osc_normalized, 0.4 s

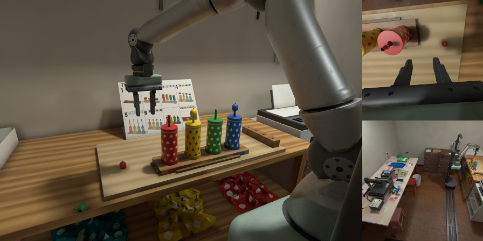R 491 282 227, -1 -1 -100, 0 100 -1, 40. Base. Camera -148 447 419, 86 -40 -33, -42 -91 1

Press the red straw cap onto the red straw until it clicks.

[0.089, 0.423, -0.316, 0.005, -0.003, 0.007, 0.28, 0.000, 0.000, 0.000]
